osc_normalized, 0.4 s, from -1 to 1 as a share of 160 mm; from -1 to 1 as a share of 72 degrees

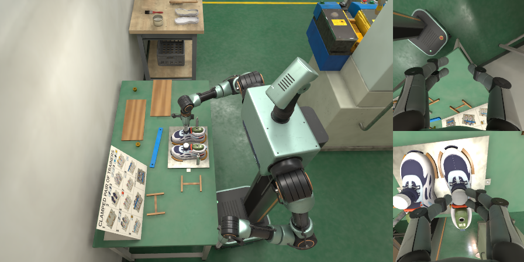R 339 -382 995, 0 0 -100, -22 -98 0, 24, tips 0 -20 146, 12 21 146, -12 20 146. L 284 282 1032, 0 0 -100, 74 68 0, 36, tips 0 27 146, 12 -26 147, -12 -26 146. Base. Camera 479 488 2323, -12 -53 -84, -98 20 2

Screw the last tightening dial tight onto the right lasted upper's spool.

[0.006, -0.004, 0.003, 0.002, 0.002, -0.556, 0.87, 0.000, 0.000, 0.000, 0.000, 0.000, 0.000, 0.000, 0.000, 0.000, 0.002, 0.000, -0.001, 0.000, 0.000, 0.000, 0.43, 0.000, 0.000, 0.000, 0.000, 0.000, 0.000, 0.000, 0.000, 0.000, 0.000, 0.000, 0.000]
